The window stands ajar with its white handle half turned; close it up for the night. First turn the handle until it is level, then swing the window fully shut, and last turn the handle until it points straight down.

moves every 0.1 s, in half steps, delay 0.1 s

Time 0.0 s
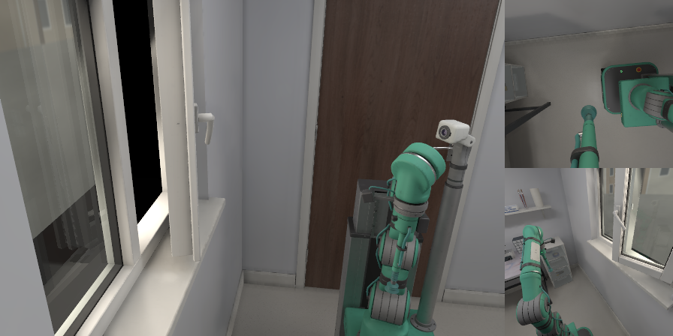C523 R583656443495600496506504600040e617629522

hold
R490494502497500501500
R475486501493498501500
R454476505485498504500
R432468508479498508500
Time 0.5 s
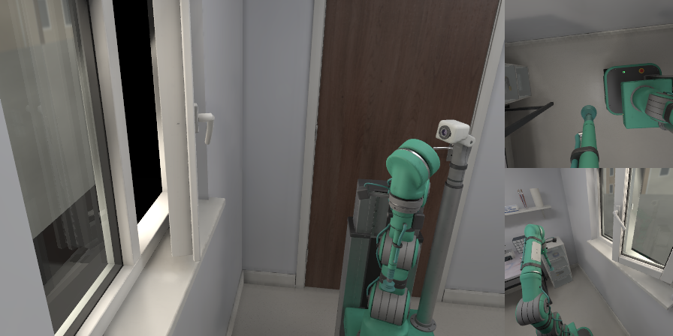C523 R578653443494599490505510599040e618629523

R418458510473498514500
R407456509472500518500
R405454510472500522500
R403456509473500525500
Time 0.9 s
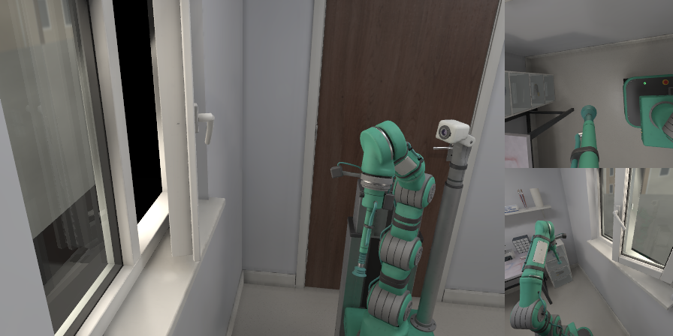C523 R555643446482593467501534594040e623629525

R405456510474500527500
R403456509477502531500
R405456508478502532500
R408458508478502532500
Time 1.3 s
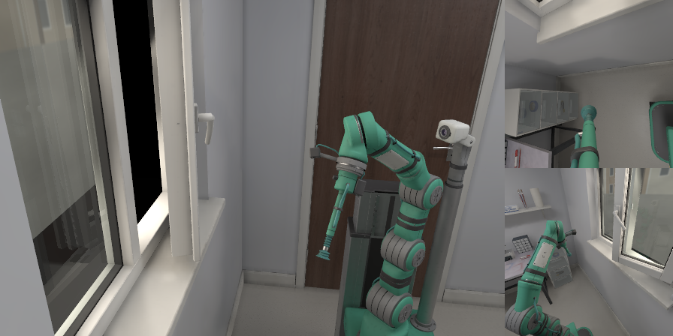C523 R534633448464580452493549587040e628630524

R409458506478502534500
R413458506479500534500
R416460505482500534500
R420460502480502533500
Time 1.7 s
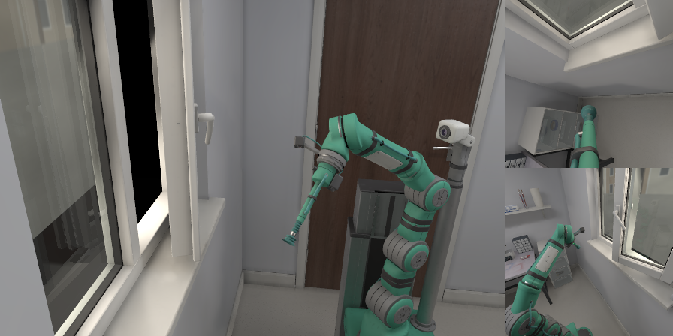C523 R515624449447560441479559578040e631630522

R425462500479502534500
R432462499479500534500
R436462499478500532500
R439464498477502531500
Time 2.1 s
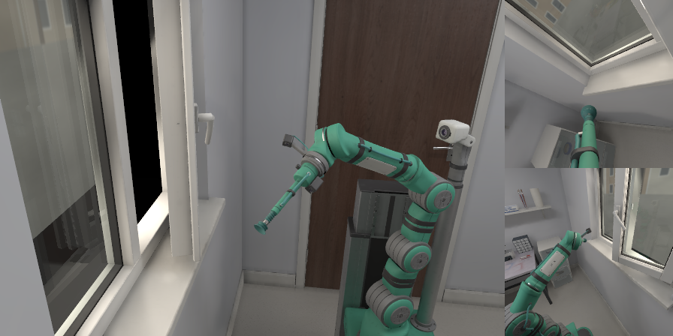C523 R502617449436539433466564569040e633630521

R444466498477504531500
R449466500477504531500
R455470501477506529500
R462476502479508526500
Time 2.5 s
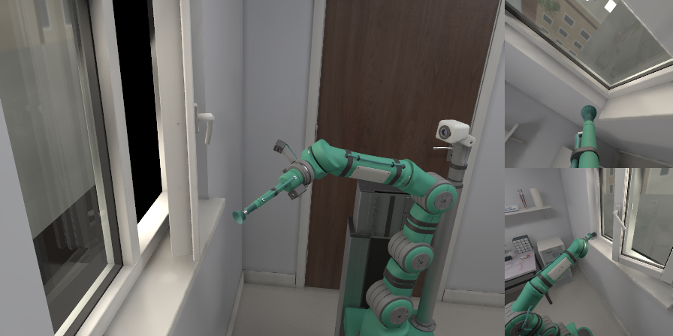C523 R489610449428509431453566558040e634631520

R468480503482508525500
R471486504483510523500
R477490502484510519500
R484492501485510517500
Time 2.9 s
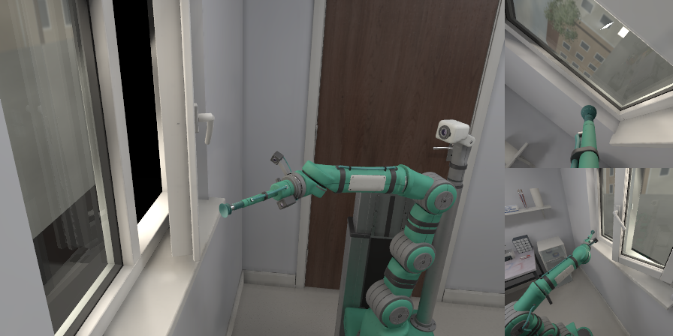C523 R484607449423489437447566553040e634631521

R488492501488510516500
R494492499491510514500
R496494498495508511500
R496496498497506507500
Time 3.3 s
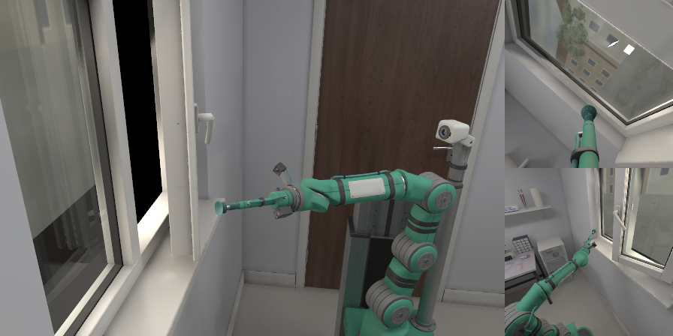C523 R482606449421479443445564553040e634631522

R498498499497504505500
hold
R500498500
hold
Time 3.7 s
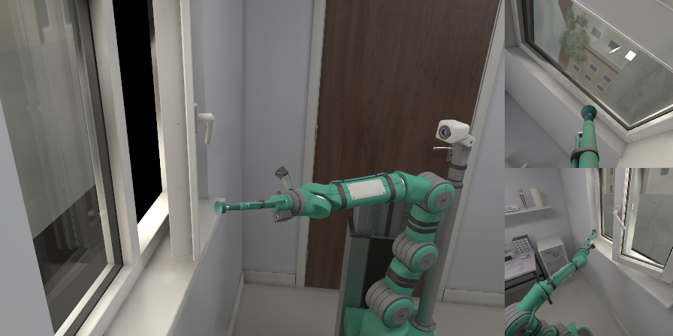C523 R482606449421477444444564553040e634631522

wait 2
R498498499
R497496501501502498500
R496492503501504498500
R496488505503506499500
R493488506503508499500
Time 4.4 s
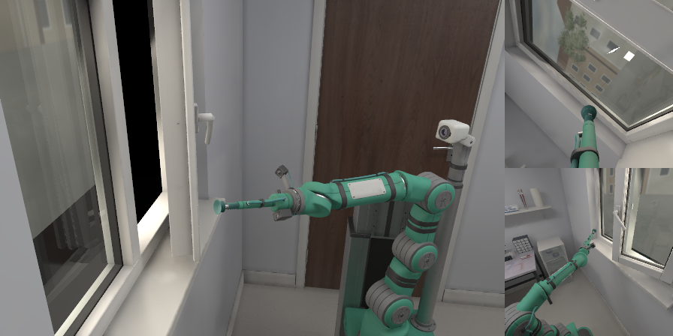C523 R481605450419478446446564555040e634631523

R492486507503508499500
R493484510504510497500
R492480512504512497500
R493480514506512496500
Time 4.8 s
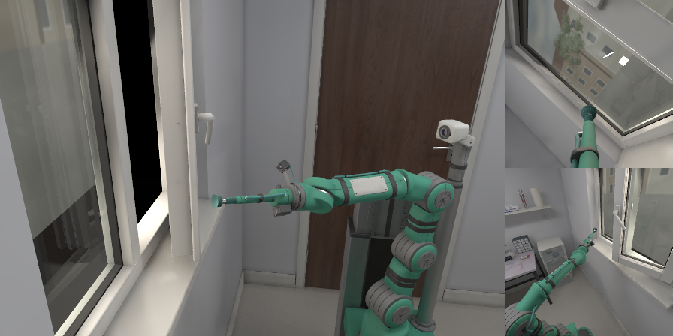C523 R480602452415480451451563560040e633631523

R493480514506514496500
R496476518504516495500
R497476521505516494500
R500476524505516494500
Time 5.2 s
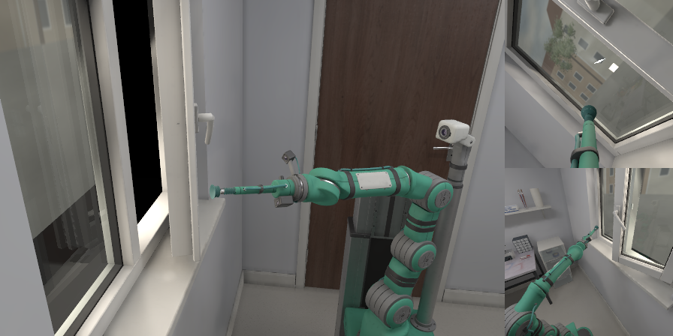C523 R479597456410485459459562567040e633631524

R501478525505516494500
R503476526505516494500
R507478528503516493500
R510480527503516493500
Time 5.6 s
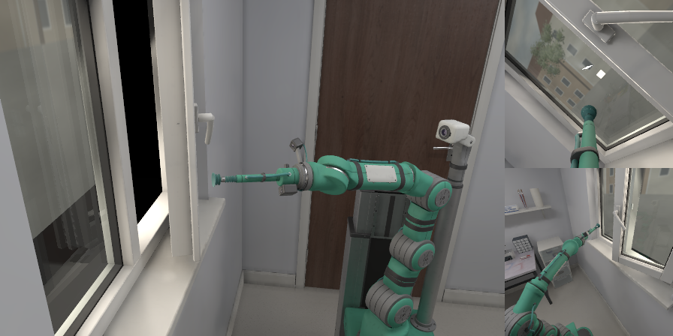C523 R480592462405492471472561574040e633631525

R511480527504514491500
R514484527502514490500
R516486527502514490500
R517488526502512490500
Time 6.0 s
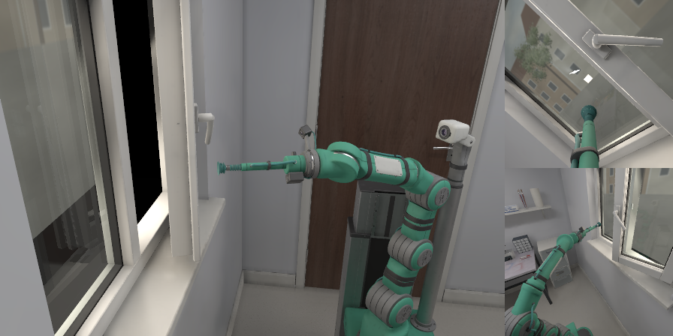C523 R482589467402498480483561578040e632631526

R519490525502512492500
R518492522502510492500
R517492519500508491500
R517494519500508491500
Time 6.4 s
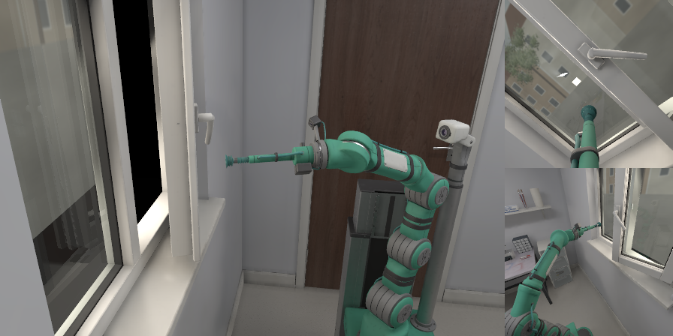C523 R486587473401505488493561579040e632631527

R516496517501508494500
R514496513501506494500
R511498510501504494500
R508498506500502496500
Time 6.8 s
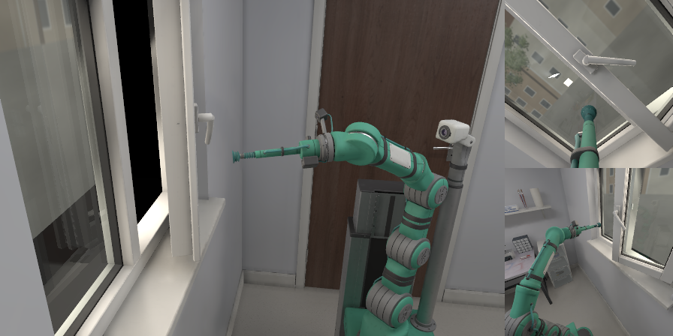C523 R490586476401510493501560580040e631631528

R505498504499502497500
hold
R500498500
hold
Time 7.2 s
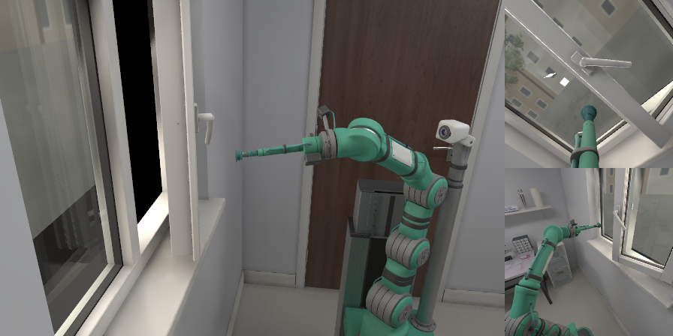C523 R491586477401512494503561579040e631631528

hold
R493504514498500499500
R486506531496500498500
R477508549494500499500
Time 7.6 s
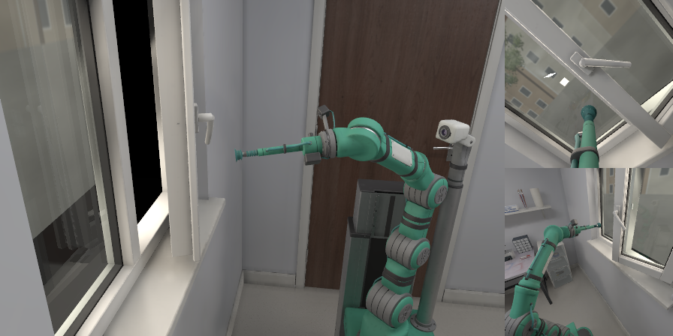C523 R489586481401512494503562579040e633631527

R472512560492500498500
R470512568490500498500
R469514570490500498500
R465514565492500498500
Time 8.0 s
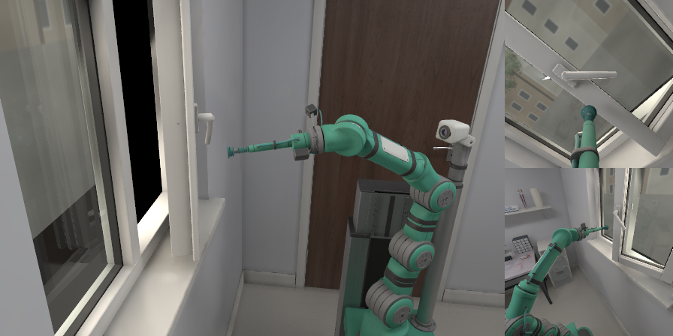C523 R484589493401513492503566575040e637631522

R462512557492500498500
R457510539
R457508522498502499500
R455508507498502499500
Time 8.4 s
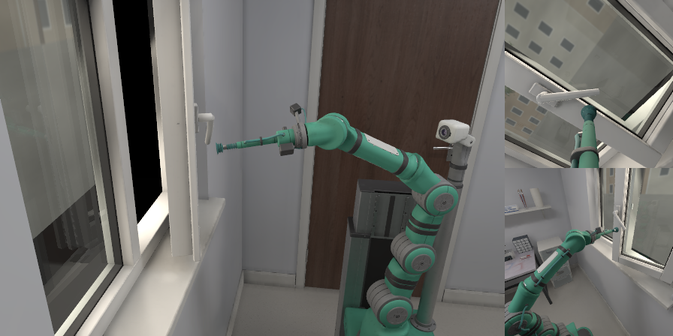C523 R474592505401514492504570572040e632630517

R455504501
R461498504
R473488510
R485482517
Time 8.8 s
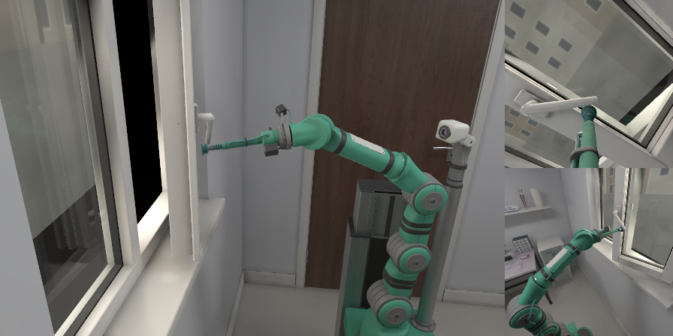C523 R466592505401514492504570571040e624629516

R494476522
R499470526501502503500
R503456537501504507500
R504442544500506509500
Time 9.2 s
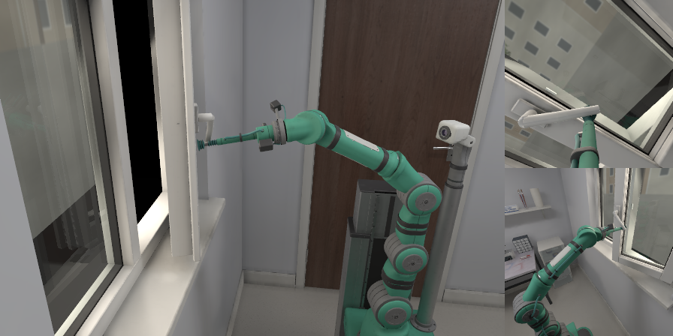C523 R464589509401513494505570571040e621629516

R505436542499506511500
R508430539499506511500
R511426534500506509500
R513424528502506510500
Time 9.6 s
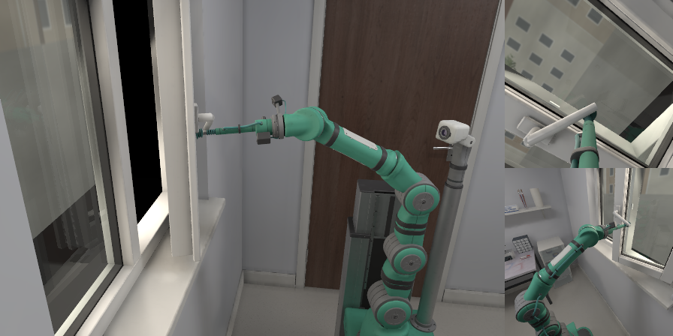C523 R463582515400507498504571570040e619629516

R514422522502506510500
R516426518501506507500
R518434513501504507500
R520440509
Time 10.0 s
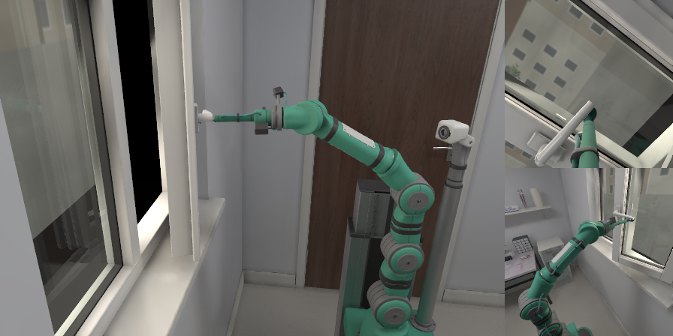C523 R462573518400501503503571570040e616629516

R521444508501502503500
R522450506
hold
hold
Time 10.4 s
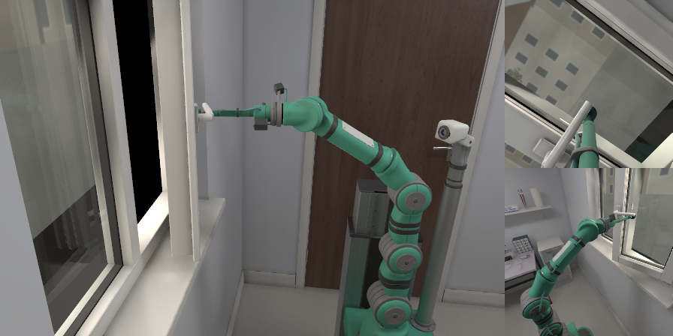C523 R462571518400501504503571570040e615629516

R519472502
R515488501
R510508494
R505526485499502497500
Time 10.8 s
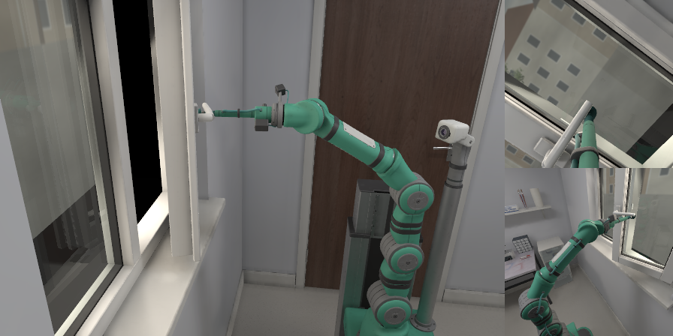C523 R463571518400499504502571571040e618628516

R507534466499504497500
R511528452501506498500
R517522446501506498500
R517522446499506497500
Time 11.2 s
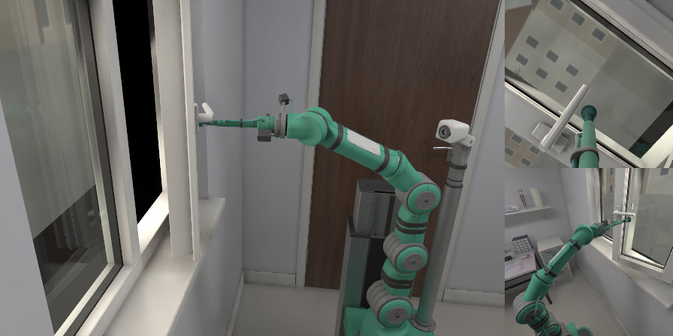C523 R466578509400499508505571571040e622629517

R517520446501506498500
R512520446501506498500
R509518447500504500500
R495512458500502500500
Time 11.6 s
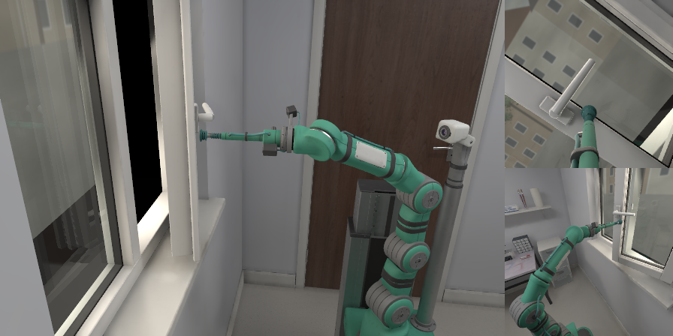C523 R469583497401500513509571570040e622629519

R480506473500502500500
R466502482
R459500488
R450500490
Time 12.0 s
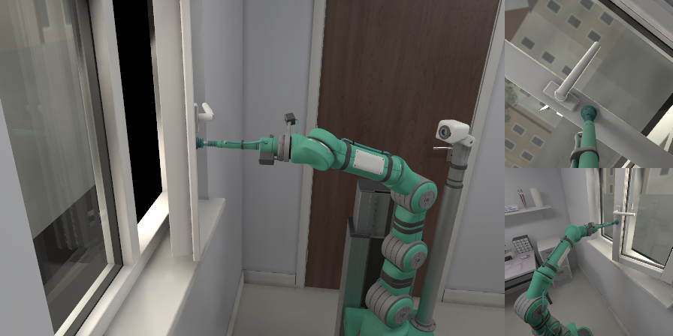C523 R463583493401500514510571570040e616629517

R441502490
R437500493
R439500493
R443498495
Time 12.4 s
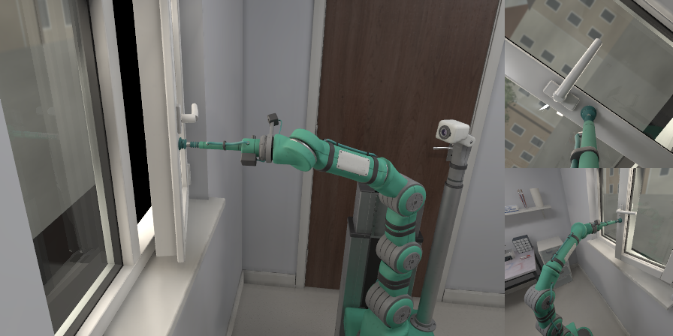C523 R452584491401500513510571570040e604629512

R445498499
R453498502
R460498501
R466498502
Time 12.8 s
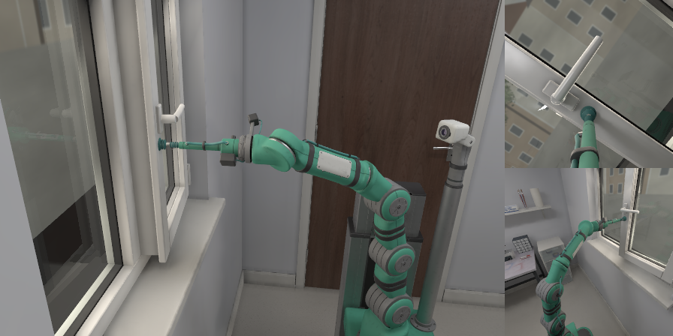C523 R440584491401501513510571570040e594631508

R471498502
R477498502
R481498502
R486498502
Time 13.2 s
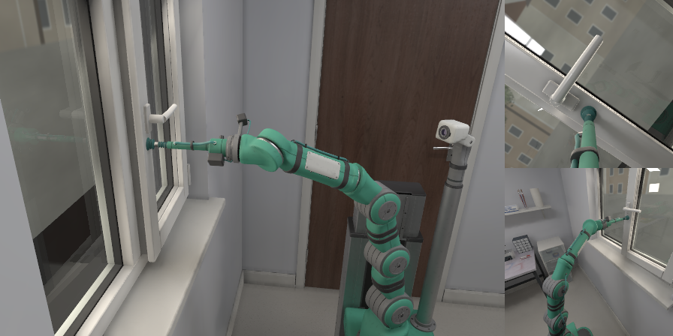C523 R434584491401500513510571570040e588633507

R488498501
R488498501
R488498503
R488498503
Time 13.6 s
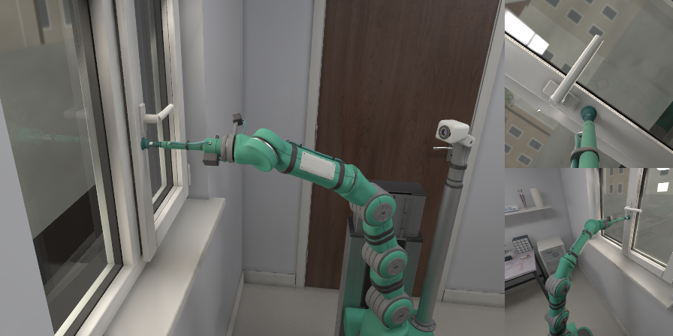C523 R432584491401500513510571570040e585634506

R486498502
R484498501
R481500502
R486500502
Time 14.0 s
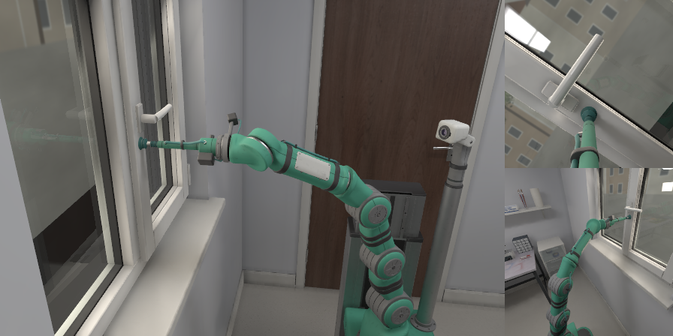C523 R428584492401500514510571570040e582635506

hold
hold
R510494502502502501500
R529490505501502503500
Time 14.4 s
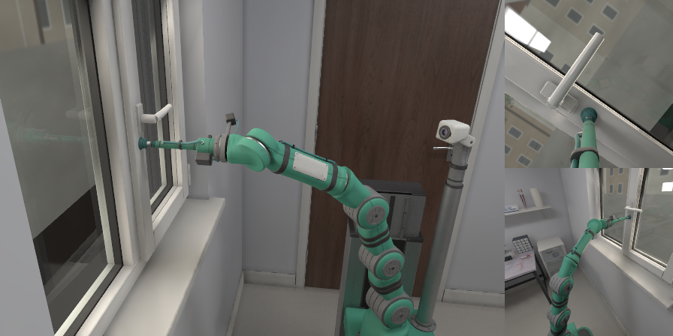C523 R429583492401499514510571570040e582635506

R551482509500504504500
R566478509501504507500
R573476510501504507500
R570472515501506507500
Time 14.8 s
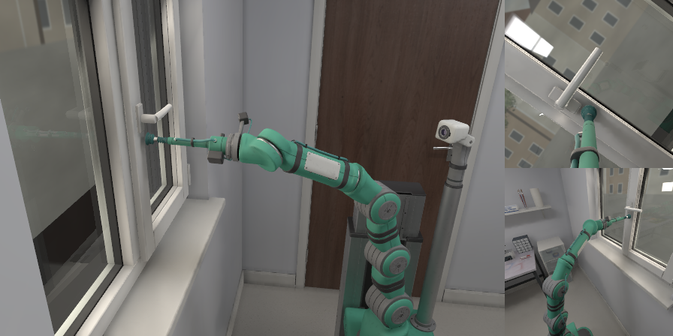C523 R440580494401495516508571570040e596631509

R552464525501508507500
R533454538503508508500
R519446549503508508500
R514438555502508510500
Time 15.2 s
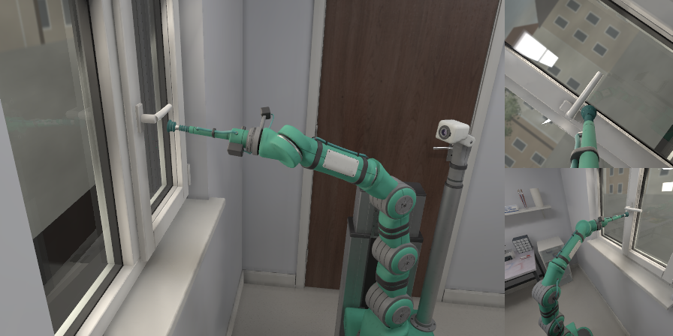C523 R450570502403488522508570571040e601630512

R507442552502506510500
R498452546503506508500
R486468535502506505500
R472480527500504504500
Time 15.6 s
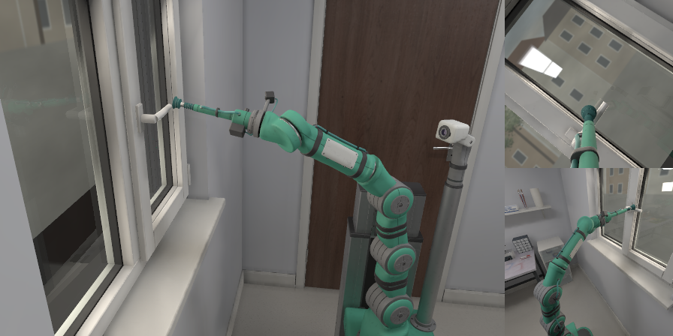C523 R450560512405482526507569572040e597630511

R461490521
R457498515
R462508511
R468516507
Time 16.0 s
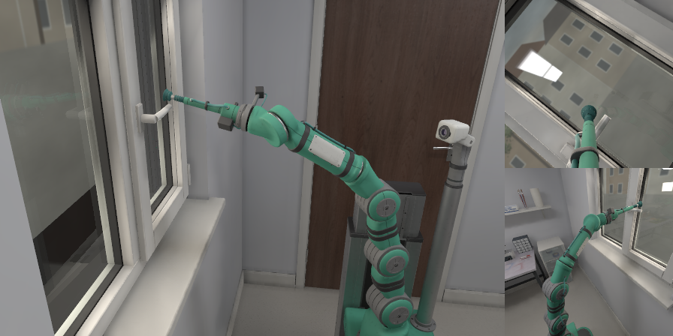C523 R441560516405482527507570571040e588632511

R475518506
R476524504
R479524503
R471538504
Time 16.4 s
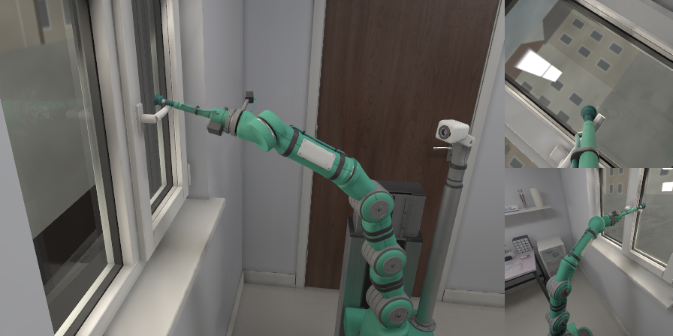C523 R437562517406480527506570572040e586633511

R468554503500500496500
R465572499499500493500
R464580492499500493500
R463580485499500493500
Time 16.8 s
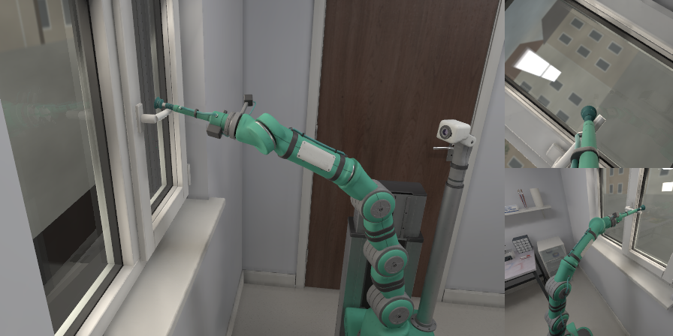C523 R437567517405482527507570571040e588632511

R465580477499498493500
R466580469499496493500
R471578458501496494500
R473578445500494491500
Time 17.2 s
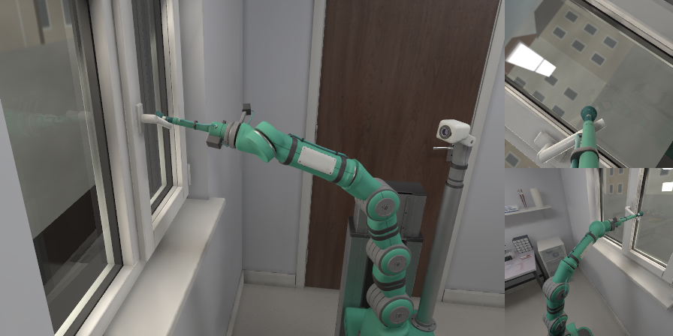C523 R436575515404487525509571570040e592632511

R477572436500494491500
R479562426500494491500
R480554420500494491500
R483540419499494493500
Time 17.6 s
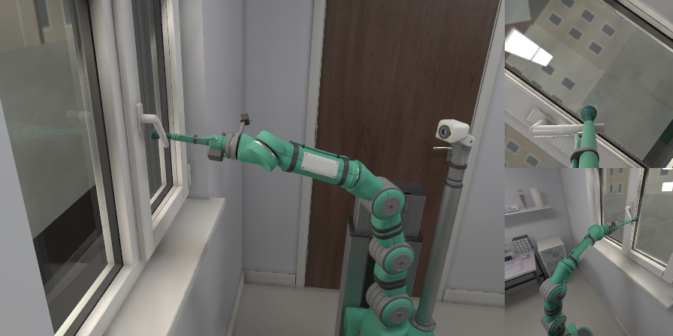C523 R435586505402495518509571570040e594631511

R484528426499494493500
R486516436
R489510448500500496500
R493506455
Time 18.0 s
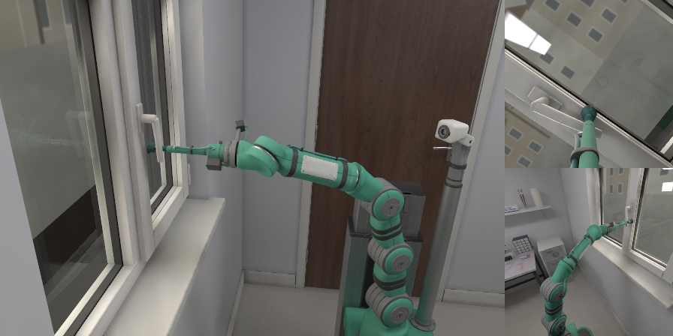C523 R433589497401499513508571570040e592632510

R494504457
R494502457501502498500
R496502463
hold
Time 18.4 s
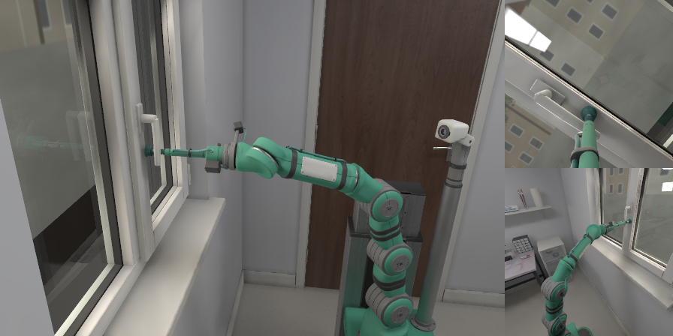C523 R433590495401499511507571570040e592632509

hold
R496502467501506498500
hold
R497502470
R500502482
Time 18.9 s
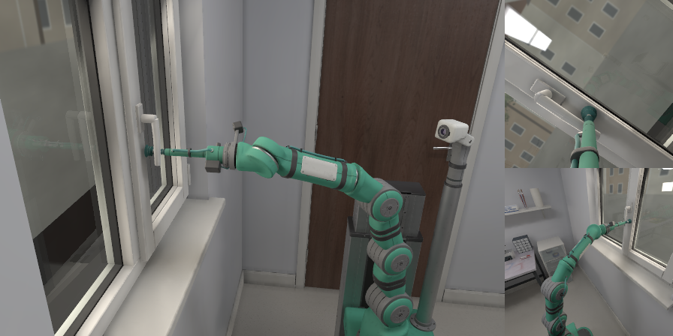C523 R433590495401499511507571570040e592632509

R503500499
R508500515
R518500528
R534498527
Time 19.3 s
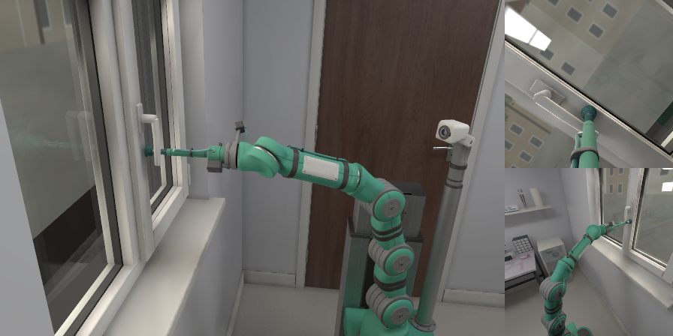C523 R435590497401500512508571570040e595631510

R551498513
R572498503
R588498497
R596498492
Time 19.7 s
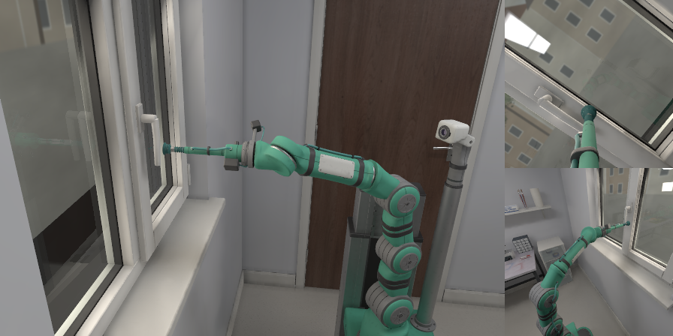C523 R452590499401499513509571570040e610629514

R595500492
R590498492
R580500494
R559500497
